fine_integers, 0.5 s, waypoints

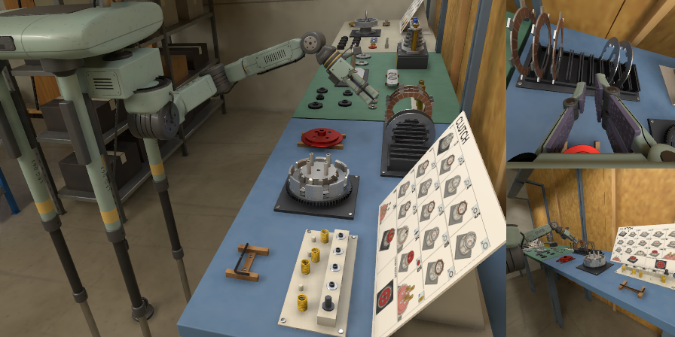R 794 340 159, 75 -16 -64, 3 -96 28, 13. Base. Camera 834 -919 605, -29 82 -49, 95 29 -8
79403,34019,15936,26368,2049,11813,1302,0,0,0

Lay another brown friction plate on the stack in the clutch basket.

83841,40301,15882,29017,77,12074,1303,-8,4,-1
